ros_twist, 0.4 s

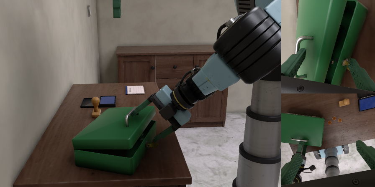R 482 -68 1243, 0 0 -100, 0 -100 0, 110. L 405 106 935, 70 -27 -67, -63 23 -75, 87. Camera 458 889 1287, -5 -95 -31, -100 5 -1

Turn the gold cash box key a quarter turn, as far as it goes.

right_twist: {linear: {x: 0.000, y: 0.000, z: 0.000}, angular: {x: 0.00, y: 0.00, z: 0.00}}
right_gripper: {position: 0.110}
left_twist: {linear: {x: 0.033, y: -0.018, z: 0.070}, angular: {x: 0.08, y: 0.19, z: 0.00}}
left_gripper: {position: 0.083}
